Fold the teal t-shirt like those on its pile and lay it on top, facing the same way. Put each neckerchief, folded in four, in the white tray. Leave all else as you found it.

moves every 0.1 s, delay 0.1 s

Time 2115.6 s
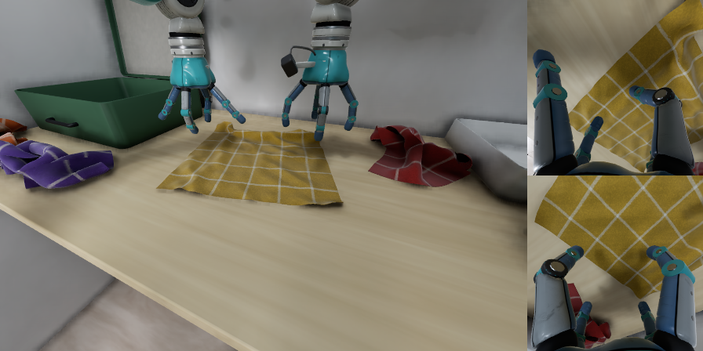C534 R528532345500600500517500599111t500438623i563500623m500562623r438500623e575463291 L467534355500600500517500599055t500534623i593500611m500466623r405500610e416464305 E506534

Rt500491500i528500489m500509500r471500489 L500498499
Rt500493500m500507500
Ri513500492m500504500r488500492
Ri507500494r494500495
Ri505500496r497500497
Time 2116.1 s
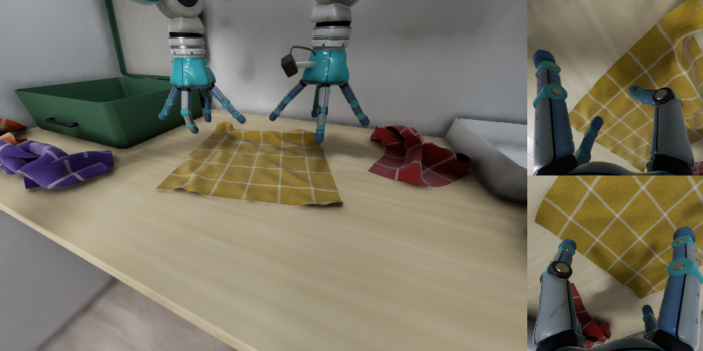C534 R528532345500600500517500599126t500427623i592500612m500573623r408500613e575463291 L467534355500600500517500599055t500534623i593500611m500466623r405500610e416464305 E506534

hold
Rt500509500m500491500r496500497 Lt500498500i503500497m500504499r499500499
R500499499t500512500m500488500 L500499499t500492498i502500499m500512497r501500500
R501501499t500511500m500489500 L500500500t500497499i503500497m500504499r499500499
R501502499t500508499m500490499 L500501500t500492498i501500499m500512497r500500499
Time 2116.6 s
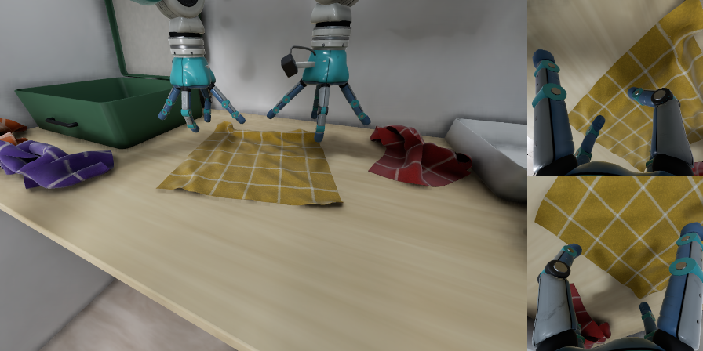C534 R528532345500600500517500599112t500437624i596500609m500563624r406500611e575463291 L467534355500600500517500599044t500530622i594500611m500472622r407500611e416464305 E506534

R500502499t500506500m500489500 L500502500t500502501i502500498m500496501r497500497
R500502499t500505500m500489500 L499502500m500495502
R500503499t500506500m500488500 L499502500r494500495
R501503499t500507500m500490500 L500502501t500502501
R501503499t500507500m500495500 L500502501r497500497
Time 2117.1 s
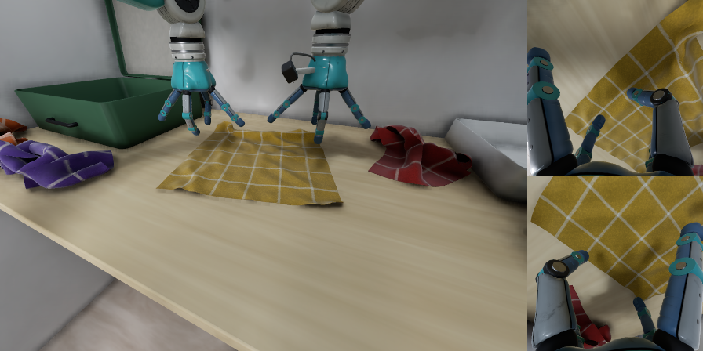C534 R528534345500600500517500599087t500447623i596500609m500547623r405500610e575464291 L467536355500600500517500599048t500531623i596500609m500470623r406500611e416465305 E506534

R500502499500501500500t500508500m500496500 L500502500m500499500r498500498
R500502499t500508500 L499502500500501500500
R500503499t500503500i499500501m500488499r499500499 L499502500
R500503499t500502500i500500499m500499500 L500502500
R500503499t500501500i500500499r498500498 L500502500
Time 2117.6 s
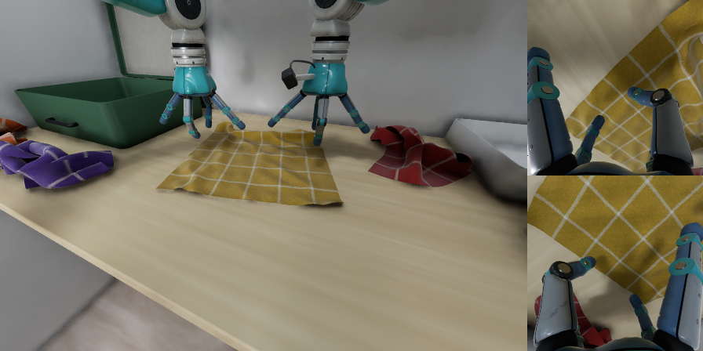C534 R529536345500600500518500598068t500457624i596500609m500538623r405500610e575465291 L466538356500600500517500598050t500532623i596500609m500468623r405500610e417467305 E506534

R500503499t500508499i501500499m500495500r498500498 L500501500
R500503499t500511500m500495500 L500501500
R500503499t500505500 L500502500
R500503499t500505500m500496500 L500503499
R500503499t500506499i498500502m500490498r498500499 L500502499500501500500
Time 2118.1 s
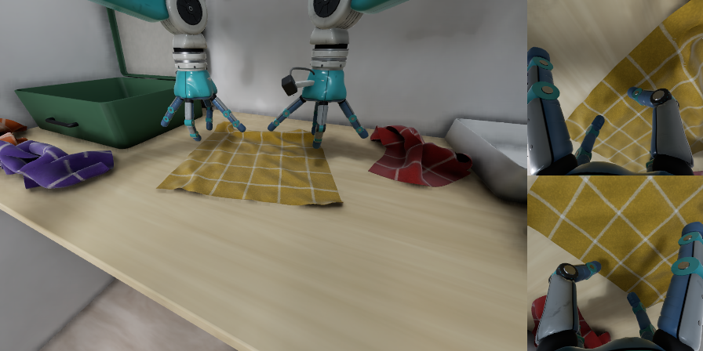C534 R529539345500600500518500598056t500465623i597500608m500535623r406500611e574467291 L466540357500600500517500598050t500532623i596500609m500468623r405500610e418468305 E506534

R500502499t500503500i500500501m500497500r498500498 L500502499
R500502499t500506498i499500501m500492498r499500499 L500502500
R499503499t500499500i500500499m500503501r498500499 L500502500
R500503499 L500502499
R500503500t500497501i502500498m500504501 L499502499
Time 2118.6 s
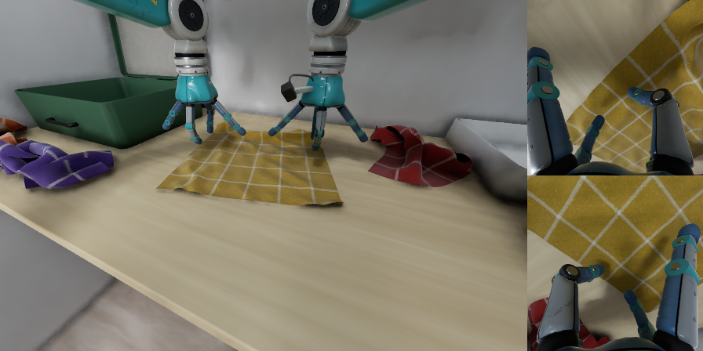C534 R529541345500600500518500598045t500471622i594500610m500529623r404500608e574468291 L467542357500600500518500598050t500532623i596500609m500468623r405500610e418469306 E506534

R500503500 L499502499
R500503499 L500502500
R500502499 L500502500
R500502499i503500497 L500502499
R500503499 L500502499
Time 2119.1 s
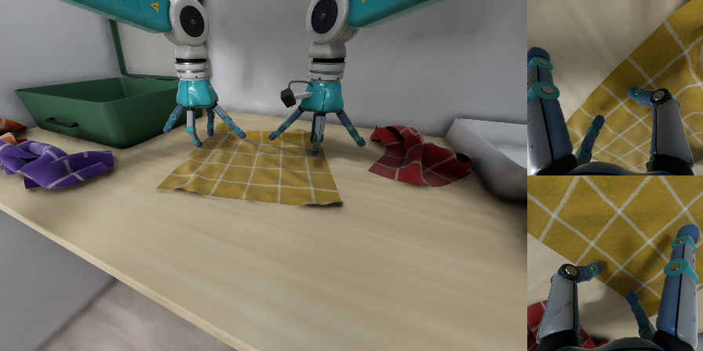C534 R529543345500600500518500598049t500469623i594500610m500531623r405500610e574470291 L466544357500600500518500598050t500532623i596500609m500468623r405500610e419470306 E506534

R500503499 L500502499
R500501499 L500501499
R500500499 L500500499
R500500499
L500499499
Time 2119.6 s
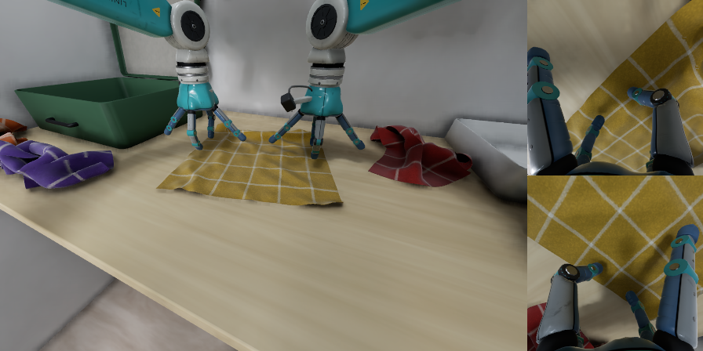C534 R529545345500600500518500598049t500469623i594500610m500531623r405500610e573471291 L466545357500600500518500598050t500532623i596500609m500468623r405500610e419471306 E506534

hold
hold
R500500499 L500500499
R500502499 L500502499
R500504499 L500504499
R500505499 L500505499
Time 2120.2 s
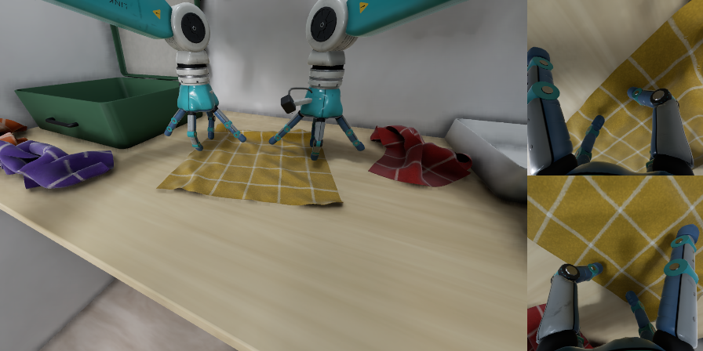C534 R529546345500600500518500598049t500469623i594500610m500531623r405500610e573471291 L466546357500600500518500598050t500532623i596500609m500468623r405500610e419472306 E506534

R500506499 L500505499
R500506499 L500505500
R500505499 L500504500
R500503500 L500503499
hold
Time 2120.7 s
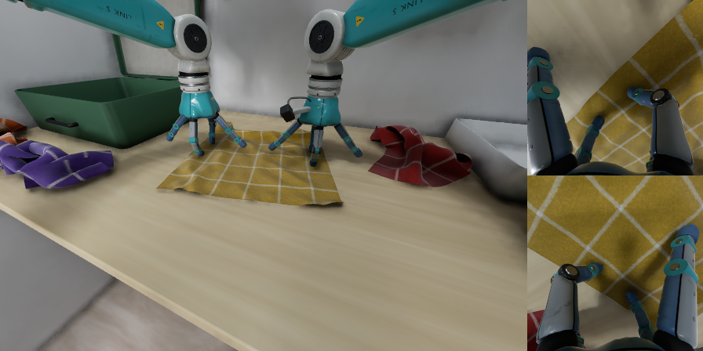C534 R529550345500600500518500598049t500469623i594500610m500531623r405500610e572474291 L467549357500600500518500598050t500532623i596500609m500468623r405500610e420474306 E506534

L499500499
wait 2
Rt500505500i502500498m500496500 Lt500495500m500505500
hold
Rt500505500m500496500 Lt500494500
Rt500505500m500496500 Lt500495500m500505500
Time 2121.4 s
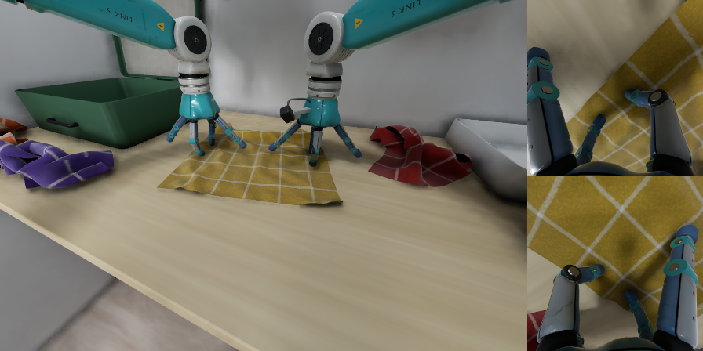C534 R529550345500600500518500598043t500472623i594500611m500528623r405500610e572474291 L466550357500600500518500598042t500528623i596500609m500472623r405500610e420474306 E506534

Rt500505500m500496500 Lt500495500
Rt500504500m500496500 Lt500495500m500504500
Rt500504500m500496500 Lt500495500m500504500
Rt500504500m500496500 Lt500495500m500504500
Rt500504500m500496500 Lt500495500m500504500
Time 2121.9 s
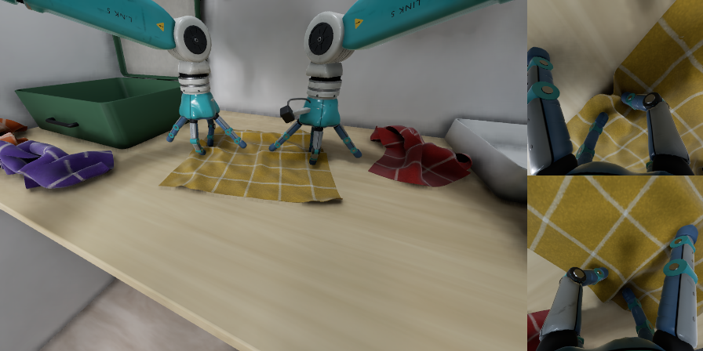C534 R529550345500600500518500598031t500479623i594500611m500523623r405500610e572474291 L466550357500600500518500598029t500520623i596500609m500477623r405500610e420474306 E506534

Rt500504500m500496500 Lt500495500m500504500r499500499
Rt500504500m500496500 Lt500495500m500504500
Rt500504500m500496500 Lt500495500m500504500
Rt500504500m500496500 Lt500495500m500504500
Rt500504500m500496500 Lt500495500m500504500r498500498
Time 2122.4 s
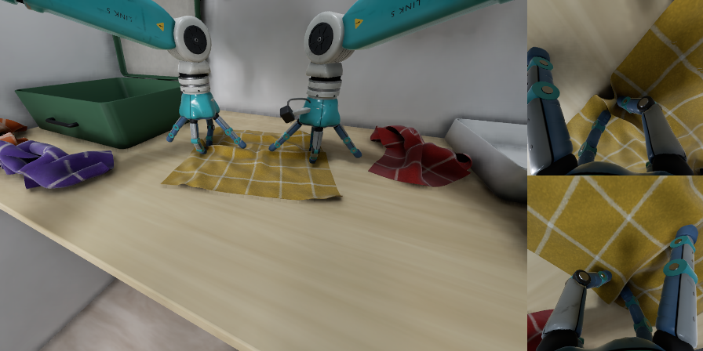C534 R529550345500600500518500598019t500485623i594500611m500518623r405500610e572474291 L466550357500600500518500598016t500512623i596500609m500483623r406500610e420474306 E506534

Rt500504500m500496500 Lt500495500m500504500
Rt500504501m500496501 Lt500495500m500505500
Rt500504500m500496500 Lt500495500m500505500
Rt500504500m500495500 Lt500494500m500505500
Rt500505500m500494500 Lt500494500m500506500
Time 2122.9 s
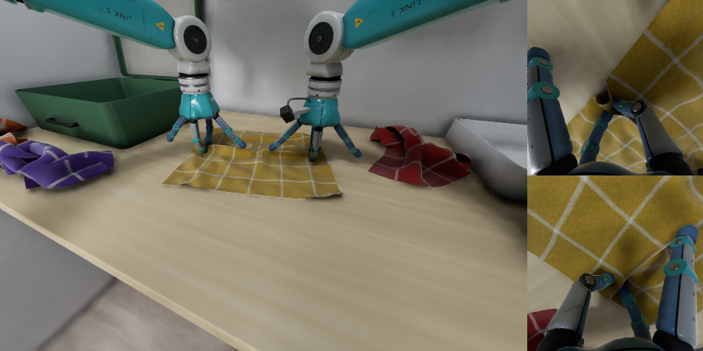C534 R529550345500600500518500598009t500491623i594500611m500513623r405500610e572474291 L466550357500600500518500598004t500506624i596500609m500488623r406500611e420474306 E506534

Rt500505500 Lt500494499m500506499
Rt500506499m500494499 Lt500498499m500507499
Rt500506499m500495499 Lt500497498m500505498
Rt500506499m500498499 Lt500486491i498500502m500518489r499500499
Rt500506496m500490495 Lt500475482i495500504m500531475r501500501
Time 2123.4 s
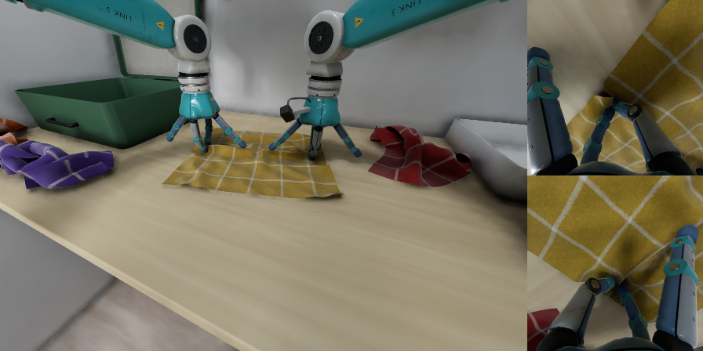C534 R529550345500600500518500598001t500495624i594500611m500510625r405500610e572474291 L466549357500600500518500598000t500504625i596500609m500491624r406500611e420474306 E506534

Rt500517488i500500499m500474483r501500501 Lt500469474i495500504m500538463r504500503
Rt500525479i498500502m500463469r504500503 Li495500504m500538465r505500504
Rt500528476i495500504m500461464r506500505 Lt500470475i495500504r506500504
Ri495500504r506500504 Li495500504m500537466r506500504
Rt500527477i495500503r505500504 Li494500504r505500504
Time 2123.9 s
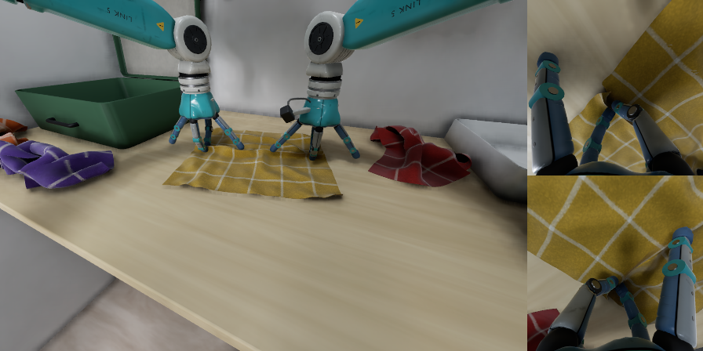C534 R529550345500600500518500598000t500497623i590500614m500508623r409500613e572474291 L466549357500600500518500598000t500503624i589500614m500491623r412500616e420474306 E506534

Ri496500503m500463465r506500504 Li494500504r506500503
R500500499i497500502r506500504 Li494500504r505500503
Ri496500503r504500502 Li495500503
Ri498500501r503500502 Lr504500502
Rr503500502 Li499500501r503500501
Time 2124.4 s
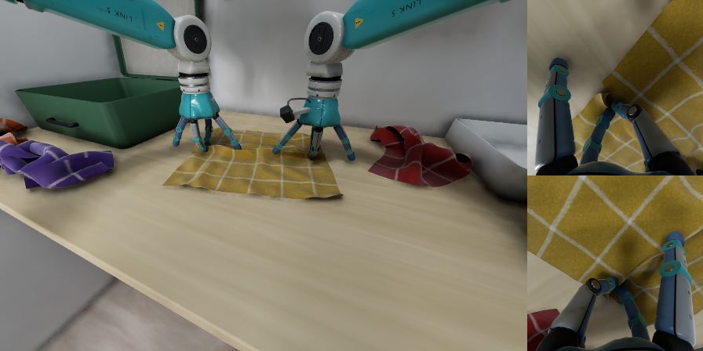C534 R529550345500600500518500598000t500497623i584500618m500508623r417500619e572474291 L466549357500600500518500598000t500503624i581500620m500492623r419500620e420474306 E506534

Ri501500500r504500502 Li499500500
Rr501500501 Lr502500501
Rr501500500 Li501500499r503500501
Ri501500499 Li498500501
Ri498500501r499500499 Li497500501
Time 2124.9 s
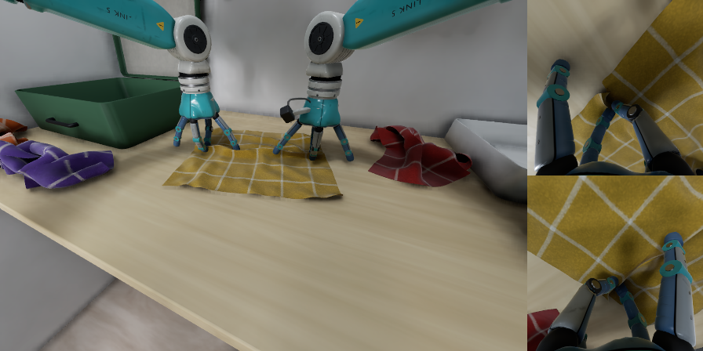C534 R529550345500600500518500598000t500497623i584500618m500508623r420500620e572474291 L466549357500600500518500598000t500503624i580500620m500492623r424500621e420474306 E506534

Rr501500501 Li497500501
Ri497500502r503500501 Li498500501
Ri497500502r502500501 Li498500501
Ri498500501
Ri499500500r501500500
hold
Ri499500500
Ri497500501r502500501
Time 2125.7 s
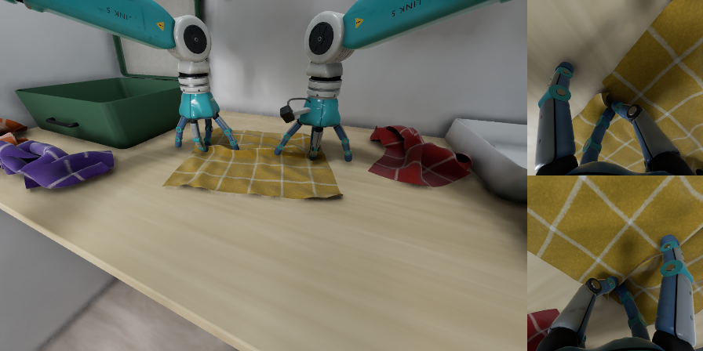C534 R529550345500600500518500598000t500497623i578500621m500508623r424500622e572474291 L466549357500600500518500598000t500503624i575500622m500492623r425500622e420474306 E506534

hold
Ri497500501
Ri498500501
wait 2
R500497499 L500498499
R500494499 L500495499
R500490499 L500491499
R500486499 L499487499
R500484499 L500484499
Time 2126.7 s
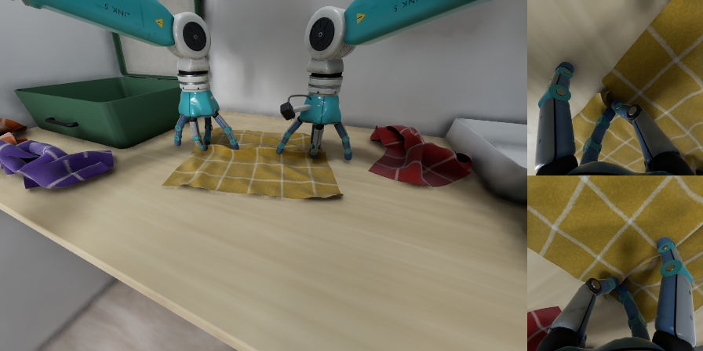C534 R529548345500600500518500598000t500498623i576500622m500507623r425500622e573473291 L466548357500600500518500598000t500503624i575500622m500492623r425500622e419473305 E506534

R499484499 L500483499
R499483499 L500483499
R500483499 L500483498
R501485499 L500484498
R500486499 L500486499
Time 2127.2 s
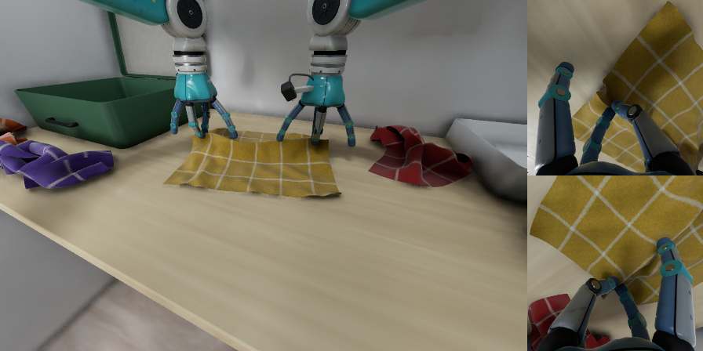C534 R529540345500600500518500598000t500498623i576500622m500507623r425500622e574468291 L466540356500600500518500598000t500503624i575500622m500492623r425500622e418468305 E506534

R499489499 L500489499
R500492499 L500492499
R500495499 L500495499
R500497499
hold
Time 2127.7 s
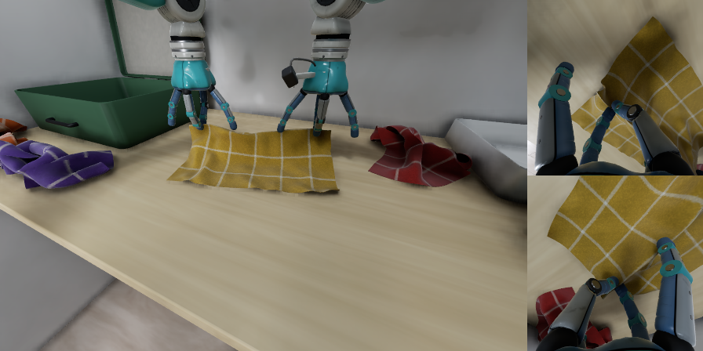C534 R529535345500600500518500598000t500498623i576500622m500507623r425500622e575465291 L466535356500600500518500598000t500503624i575500622m500492623r425500622e417465305 E506534

hold
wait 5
R500492499 L500492499
R500485499 L500485499
R500477499 L500477498500499500500
R500472498 L500472498e498483499
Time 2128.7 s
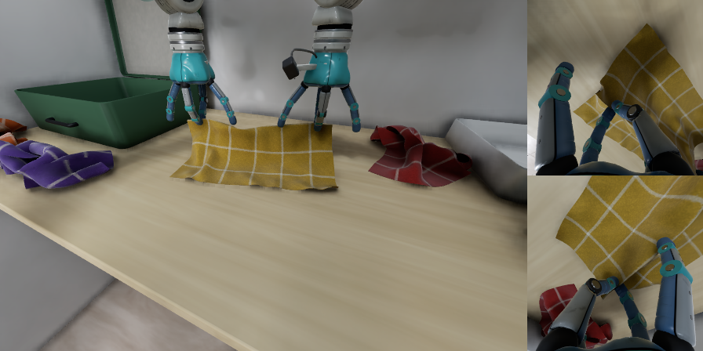C534 R529531345500600500518500598000t500498623i576500622m500507623r425500622e575463291 L466531356500600500518500598000t500503624i575500622m500492623r425500622e417464305 E506534

R500470498500499500500 L499469498e497482497
R501470498e502483498 L499470496500499500500e497482497
R501473497 L499474495e496486497
R500475496500499500500 L499475494500499500500
R500480490 L498480487500499500500
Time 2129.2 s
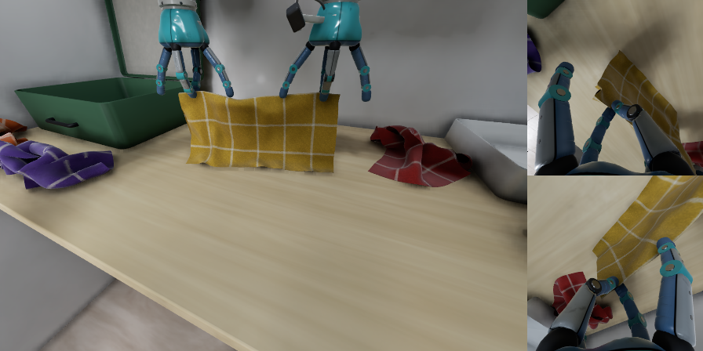C534 R529517344500600500517500599000t500498623i575500622m500507623r425500622e577454290 L466517355500600500516500599000t500503624i575500622m500492623r425500622e415455304 E506534

R499481484500498500500 L498481479500499500500
R498484476 L498483472500498500500
R497487472500499500500 L497486468500498500500
R497491471500499500500 L497491467
R497495472500498500500 L497495469499499500500
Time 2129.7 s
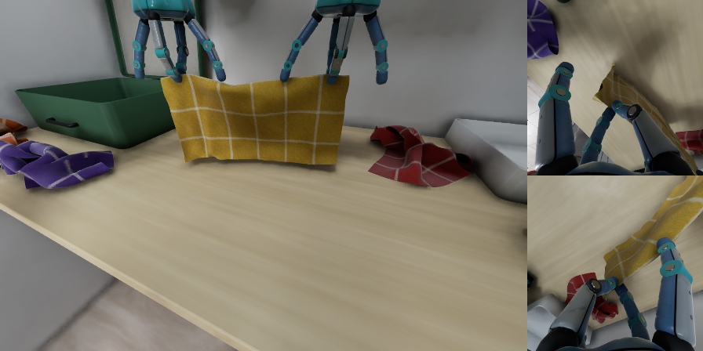C534 R528508333500600500514500599000t500498623i576500622m500507623r425500622e583447288 L464508342500600500514500599000t500503624i575500622m500492623r425500622e406448300 E506534

R497498473 L497498470
R497499473 L497499471500499500500
R497499472 L497500470
R497500472e507491495 L497500470
R497501472e507492495 L497500470
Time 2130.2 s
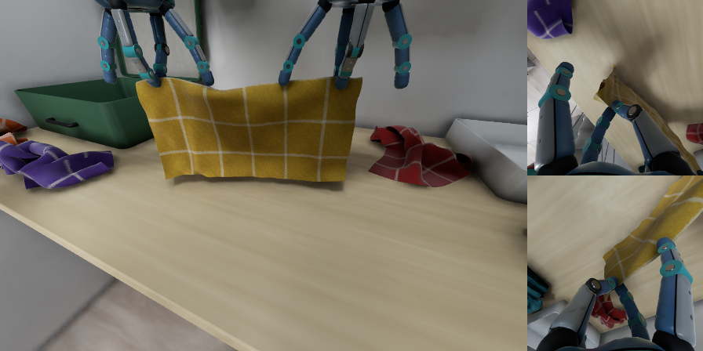C534 R526508318500600500513500599000t500498623i575500622m500507623r425500622e590444285 L463508325500600500512500599000t500503624i575500622m500492622r425500622e398445296 E506534

R497501471 L497501470
R497503470499499500500 L497503470
R497504470 L497504470499499500500
R497504471 L497505471e492495494
R497504474 L498505474e495497496
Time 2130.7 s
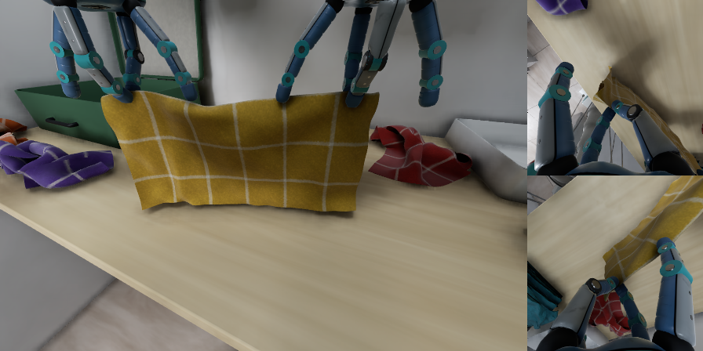C534 R525510302500600500512500599000t500498623i575500622m500507623r425500622e593441283 L461510309500600500511500599000t500503624i575500622m500492622r425500622e392444292 E506534

R497504479 L498503480500500500500
R498503485 L498502486
R499501492 L499501492
hold
hold
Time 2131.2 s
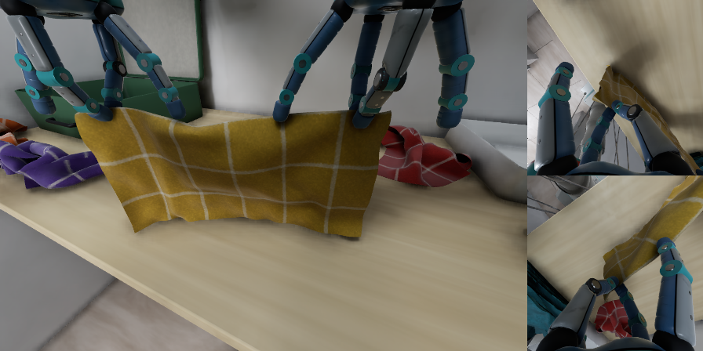C534 R524512294500600500512500599000t500498623i575500622m500507623r425500622e593440283 L460512301500600500511500599000t500503624i575500622m500492622r425500622e390443291 E506534

hold
hold
hold
hold
hold
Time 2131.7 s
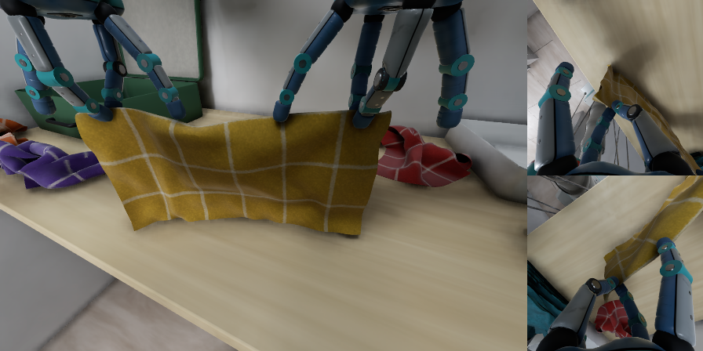C534 R524512294500600500512500599000t500498623i575500622m500507623r425500622e593440283 L460512301500600500511500599000t500503624i575500622m500492622r425500622e390443291 E506534

hold
hold
L500499499
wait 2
R500500503 L500500503
R501501508 L500501508
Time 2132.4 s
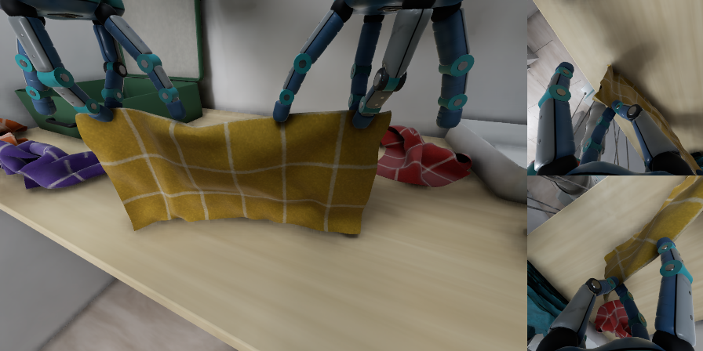C534 R524512295500600500512500599000t500498623i575500622m500507623r425500622e593440283 L460512301500600500511500599000t500503624i575500622m500492622r425500622e390443291 E506534

R502503514 L501502514
R503504518 L501504518
R504506521 L501507522
R504508523 L501508523
R503511523499499500500 L502510522499500500500
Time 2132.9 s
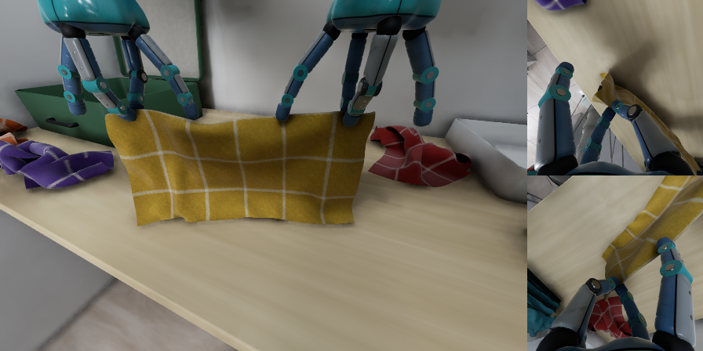C534 R525515304500600499512501599000t500498623i575500622m500507623r425500622e593444284 L461516311500600499511501599000t500503624i575500622m500492622r425500622e392446293 E506534

R503513522497499500500 L502512522497500500500
R502514521495500501500 L502515522495500500500
R502516521494500501500e491515506 L502517521494500501500
R502518520495500501500 L502517520495500501500
R502517519495500501500 L502517519495500500500
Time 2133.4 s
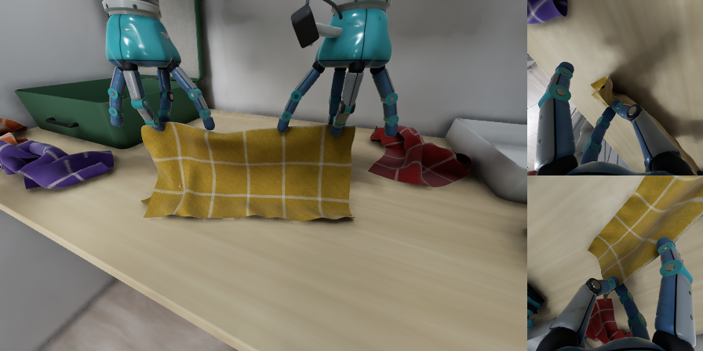C534 R527524316499600491511509599000t500498623i575500622m500507623r425500622e590452287 L462524323499600491511509599000t500503624i575500622m500492622r425500622e398453298 E506534

R502517519495500500500 L502518519494500500500
R502517520494500500500 L502518520493500501500
R502518520494500501500 L502518520493500501500
R502518519494500501500 L502518520492500501500
R502519518494500501500 L502519518492500501500
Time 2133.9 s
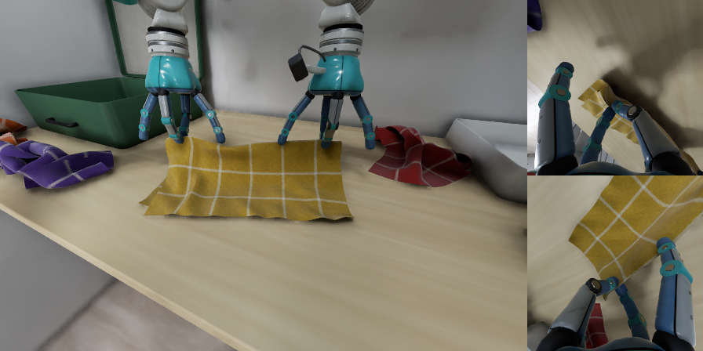C534 R528535327498598480511520597000t500498623i575500622m500507623r425500622e582463290 L463535334497597478511522597000t500503624i575500622m500492622r425500622e407462303 E506534

R502520518494500501500 L501520517492500501500
R502519515494500500500 L501519515491500501500m500536467
R501517513495500500500 L501517513491500501500t500469474
R500498498501500500500 L499498499500500500500
hold
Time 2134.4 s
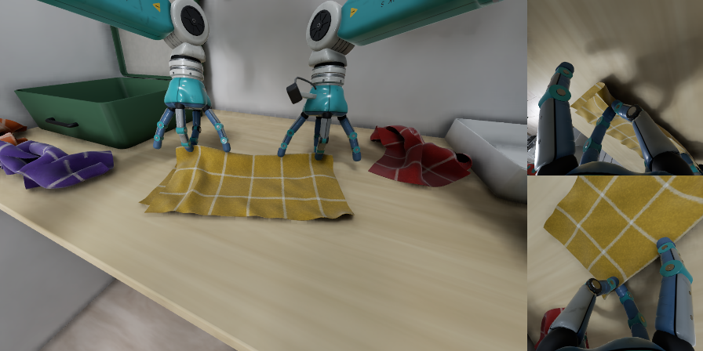C534 R529545335496595469511531594000t500498622i575500622m500507623r425500622e567476291 L464542340496594467511534594000t500503624i575500622m500493622r425500622e420471306 E506534

R502493497 L501498499
hold
hold
hold
hold
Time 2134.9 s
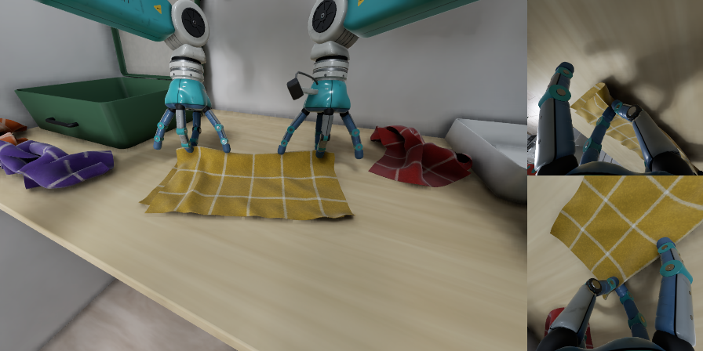C534 R529542334497596472511529595000t500498622i575500622m500507623r425500622e571473291 L464542341496594466510534593000t500503624i575500622m500493622r425500622e420472306 E506534

hold
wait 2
R500500500499500500500 L500500500499500500500
R500502501498500500500 L501502502
R500505503498500500500 L501505503498500500500
R500506504498500500500 L501506504496500501500
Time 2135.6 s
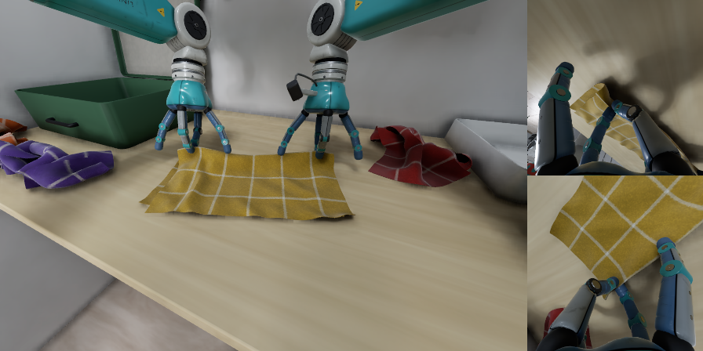C534 R529543334497595470511530595000t500498622i575500622m500507623r425500622e569474291 L464543341496594465510535593000t500503624i575500622m500493622r425500622e421473306 E506534

R500507504498500500500 L501507504496500501500
R500507504498500500500 L501506504497500500500
R500505503498500500500 L501505503497500500500
R499503501 L501503502
R500501500 L500501500
